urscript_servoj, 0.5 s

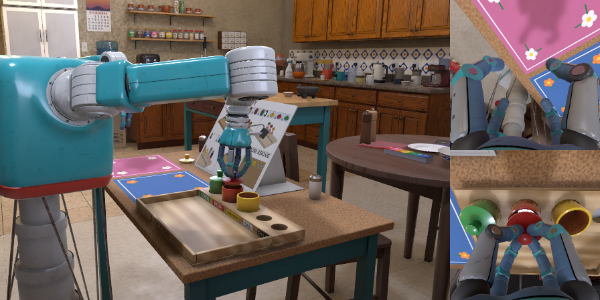R joints 81 73 -80 114 -83 78 24, 415 -287 882, -5 3 -100, -84 -54 2, 12, tips 0 -12 122, 13 0 122, 0 13 122, -12 0 123. L joints 73 71 -54 131 -81 96 76, 347 251 952, -1 1 -100, 100 0 -1, 75, tips 0 44 123, 44 0 123, 0 -44 123, -44 0 123. Torso joints 383. Base. Camera -313 -1094 1183, 64 74 -21, 76 -65 1
servoj([1.4176, 1.2787, -1.4038, 1.9971, -1.4538, 1.3600, 0.4249]) # right
rq_move(231) # right
set_thumb([0.000, -0.012, 0.122]) # right
set_index([0.013, 0.000, 0.122]) # right
set_middle([0.000, 0.013, 0.122]) # right
set_ring([-0.012, 0.000, 0.123]) # right
servoj([1.2656, 1.2440, -0.9343, 2.2826, -1.4169, 1.6835, 1.3185]) # left
rq_move(103) # left
set_thumb([0.000, 0.044, 0.123]) # left
set_index([0.044, 0.000, 0.123]) # left
set_middle([0.000, -0.044, 0.123]) # left
set_ring([-0.044, 0.000, 0.123]) # left
set_torso([0.383])
set_base([0.000, 0.000, 0.0000])

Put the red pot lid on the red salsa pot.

servoj([1.3891, 1.2596, -1.4127, 1.9689, -1.4609, 1.3403, 0.4067]) # right
rq_move(255) # right
set_thumb([0.000, -0.006, 0.119]) # right
set_index([0.004, 0.000, 0.117]) # right
set_middle([0.000, 0.003, 0.117]) # right
set_ring([-0.001, 0.000, 0.117]) # right
rq_move(102) # left
set_ring([-0.045, 0.000, 0.123]) # left
